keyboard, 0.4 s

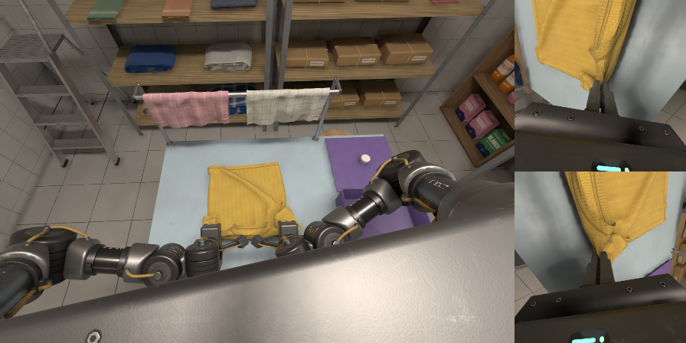R 81 716 193, -2 87 49, -4 -49 87, 4. L -122 716 185, -2 87 49, 4 49 -87, 4. Base. Head -12 60. Camera 787, 0 87 50, 100 0 0

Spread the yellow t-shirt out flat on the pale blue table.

R> a3 f17 s17 k5 x3 L> a4 f17 s18 k5 x2
